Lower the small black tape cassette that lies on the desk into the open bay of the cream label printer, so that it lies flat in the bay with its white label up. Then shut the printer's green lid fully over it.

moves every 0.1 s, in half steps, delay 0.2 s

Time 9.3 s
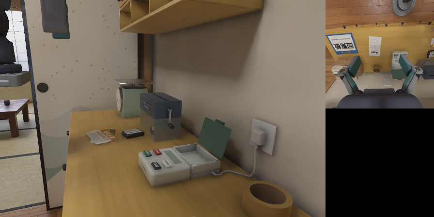C513 R463493324500600500463500593096e416408375

hold
R499502504
R501504510500502500500
R501510522500508498500
R499518540500512498500
R500528561500518498500
R501538581503522496500
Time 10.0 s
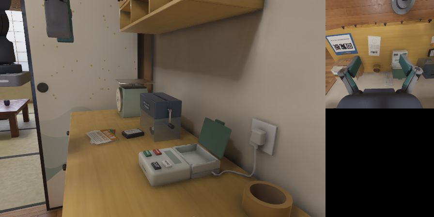C513 R463496331501600500469500595096e415407378

R500544593503526496500
R499544597501528496500
R499546597501528496500
R499546597501528496500
R499544597501528496500
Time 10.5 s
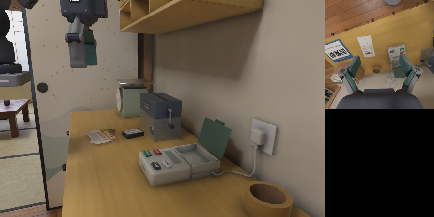C513 R463509357505600500495501600096e412404387

R499544597501528494500
R499546597501528494500
R499546599501528496500
R499544597501528496500
R499544597501528496500
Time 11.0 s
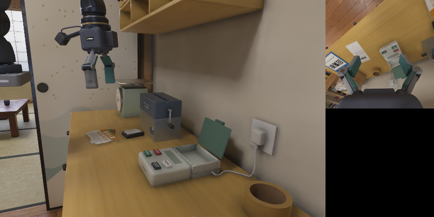C513 R463520382509600497519501598096e415405398

R499546597501528496500
R501546597501528496500
R499544597501530496500
R499544597501530496500
R501546599499528496500
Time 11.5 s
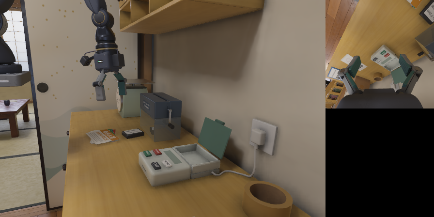C513 R463533409511599493545501589096e421411417

R501546599499528496500
R499546597499526496500
R500548595499526496500
R502552593497526494500
R502556591495524493500
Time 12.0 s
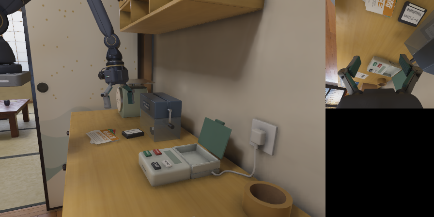C513 R463546436512598488567501574096e419425444

R503560585493522493500
R505562581491520491500
R505556571493518491500
R505546555495514493500
R505532535495508495500
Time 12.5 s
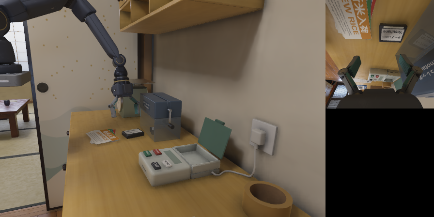C513 R464563459516596477581500558096e408450467

R502518518
R501506508
hold
hold
hold
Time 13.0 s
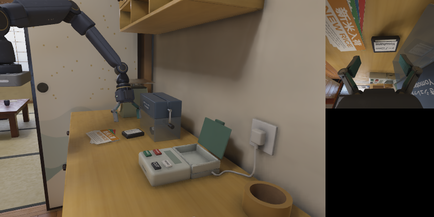C513 R464568464517595474584500555096e406458470

R502504500
R504508503
R505516507
R509526509500502500500
R511532510
R509534509
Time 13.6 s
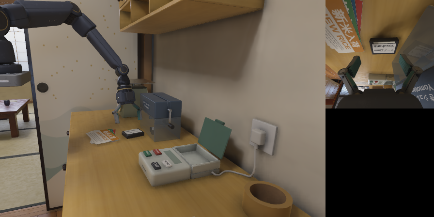C513 R466571466517595474584500554096e407462471

R505534507
R502532502
R502528500
R500524500
R498516502
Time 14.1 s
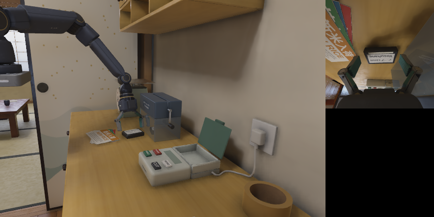C513 R467581467517595474584500554096e410470471

R500508500
hold
hold
R500500500500500500483
hold
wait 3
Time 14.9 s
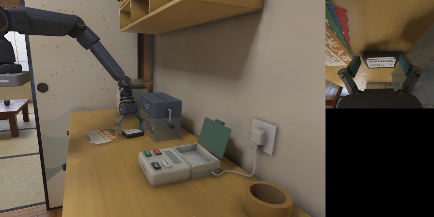C513 R467583467517595474584500554096e410472471

hold
hold
hold
hold
hold
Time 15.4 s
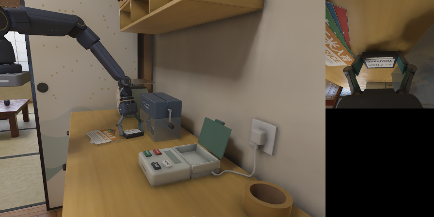C513 R467583467517595474584500554084e410472471

R498498498500498500500
R499492492
R499476480500496500500
R499458466500494500500
R503446448500488500500
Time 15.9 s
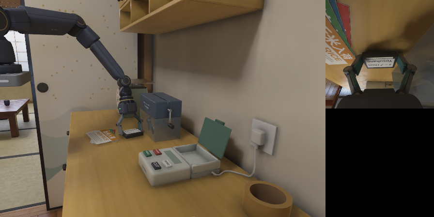C513 R467580465517595475583500556084e410468471

R509440433498482500500
R523448420498472500500
R538462412500462500500
R550480412500456502500
R558492413498454502500
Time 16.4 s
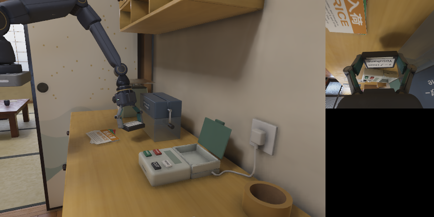C513 R472566445523595480568499574084e420448460

R560496413498452500500
R560496415500450500500
R562498415500450500500
R562498413500450500500
R560498413500450500500
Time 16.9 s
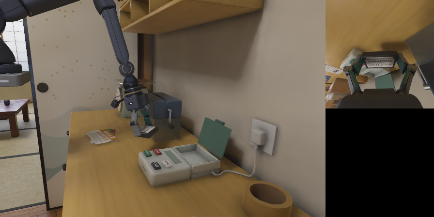C513 R488565422529595491527501596084e444441430

R562498413502452500500
R567500420502452500500
R574502431500454498500
R584508457500460498500
R589514484500470500500
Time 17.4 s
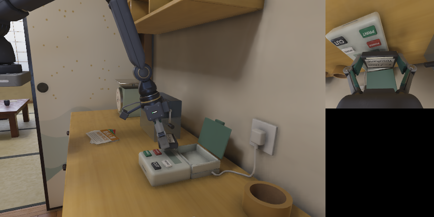C513 R507565400530595506480500598084e455445391

R574514502500482500500
R557512514500490498500
R535508513
R515504508500498500500
R504502503
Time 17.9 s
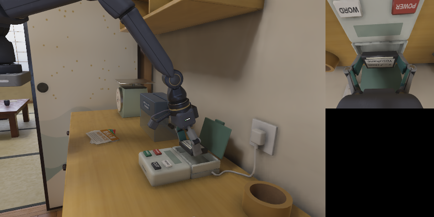C513 R525568400529595511463500593084e459460382

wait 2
R500500500
hold
R500504500
R500508500
R500516500
R498522500
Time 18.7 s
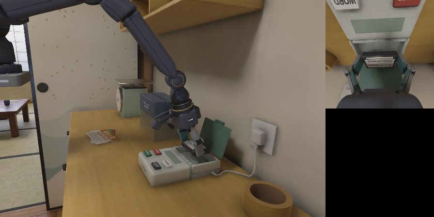C513 R526569400528595512463500593084e459461382

R500526500
R500526500
R500524500
R500520500
R500514500
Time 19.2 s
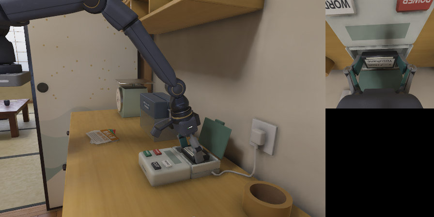C513 R525575400528595512463500593084e460467382

R500508500500500498510
R500504502500500500507
hold
hold
hold
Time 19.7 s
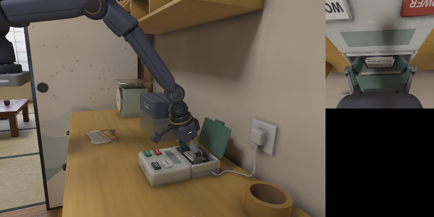C513 R526578400528595511463500593084e460468383

R500500500
hold
hold
R500496500500500498500
R500488500
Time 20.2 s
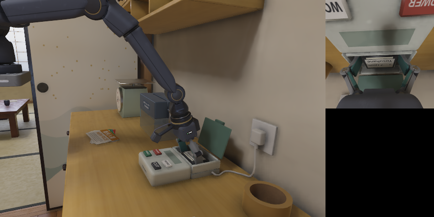C513 R525578400528595511463500593091e460468383

R500470500501500496500
R504450501503500492467
R512430504506500489500
R521416507509500481500
R531412512510498473500
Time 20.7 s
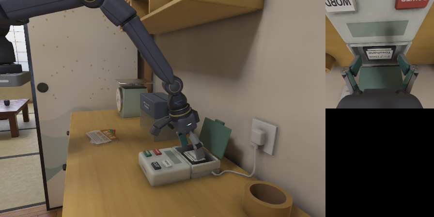C513 R527567400534593514463500593090e458459381

R540414517512498469500
R548418518514500470500
R556428521512500471500
R563452526509500477500
R567478527508500483500
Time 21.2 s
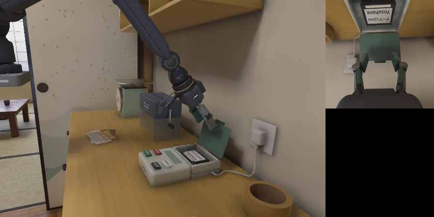C513 R538544405558578523462500593058e454448376

R557506524506500489500
R542524516503500492500
R521536511
R504538503500500498500
R485524494
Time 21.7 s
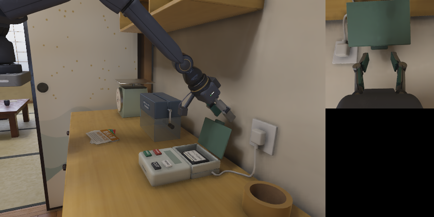C513 R552546411565571527462500593058e458460378

R470508486
R458498482
R446500479499500504500
R439510476496500512500
R435518473492500517500
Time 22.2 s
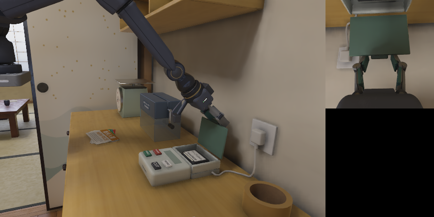C513 R543548407565571527463500593058e456455375

R437528475491500523500
R440536478490500527500
R448546479488500527500
R460550485488500527500
R471550490491500525500
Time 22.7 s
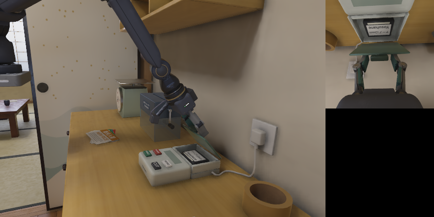C513 R526556400549585520463500593058e454449376

R483542494493500519500
R489536494494500511500
R494528497497500506500
R498522500
R498518500500500502500
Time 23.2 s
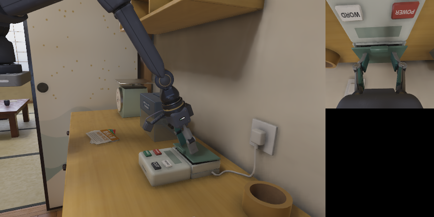C513 R521568398535592514463500593058e457456379

R498518500
R498516500
R498516500
hold
hold
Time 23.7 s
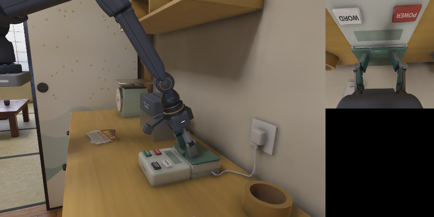C513 R521569398535593514463500593059e457457379

R498510500
R498502500498500500536
R496480499
R492452497500500502500
R475434489499500508500
R456432482496500512500
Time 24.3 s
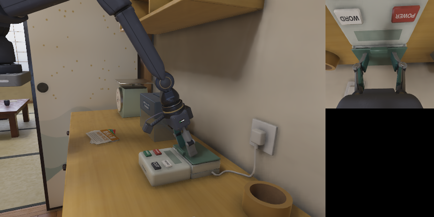C513 R520563398534593514463500593058e456452380

R448446481494500511500
R452464480494500511500
R468480486497500510500
R483490494
hold
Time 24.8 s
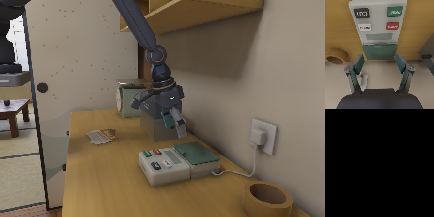C513 R509551393526596510463500593090e449437378

R498500500500500502500
hold
hold
hold
hold
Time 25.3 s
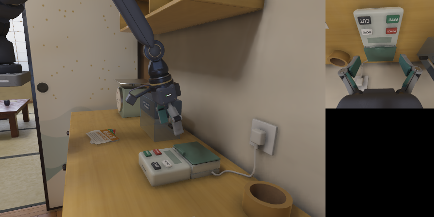C513 R508550393524597510463500593095e448437378

hold
hold
hold
hold
hold
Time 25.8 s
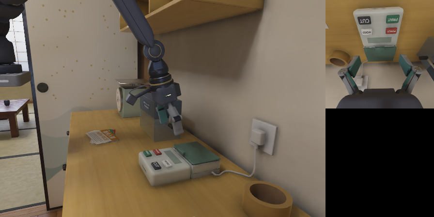C513 R508550393524597510463500593095e448437378

hold
hold
hold
hold
hold
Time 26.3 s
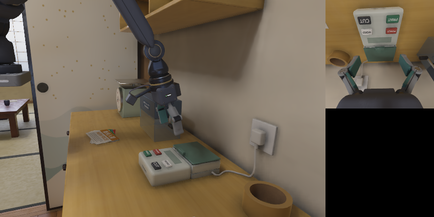C513 R508550393524597510463500593095e448437378

done
